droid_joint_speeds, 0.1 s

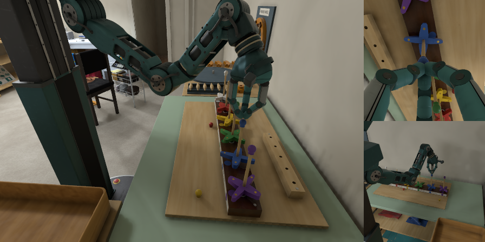R joints 20 53 88 -15 -103 -166, 587 -213 225, 0 0 -100, -73 68 0, 0, tips 0 -7 153, 6 4 153, -7 4 152. Torso joints 619. Base. Camera 476 -694 476, -10 85 -51, 99 11 -1

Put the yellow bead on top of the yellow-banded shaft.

[0.25, -0.30, 0.27, 0.03, 0.02, -0.02, 0.91, 0.000, -0.073, -0.001, 0.071, 0.050, 0.009, -0.060, 0.030, 0.009, -0.001, 0.000, 0.000, 0.00]
